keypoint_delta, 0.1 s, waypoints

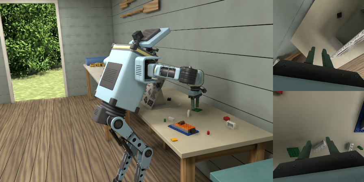R 404 528 1660, 0 100 0, -70 0 -72, 49. L 153 290 2324, 26 95 17, -65 30 -69, 24. Base. Camera 615, -1 23 97, 100 4 0

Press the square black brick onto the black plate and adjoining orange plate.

R499501498499499500499499500 L498499497501499501501499501 B509504511
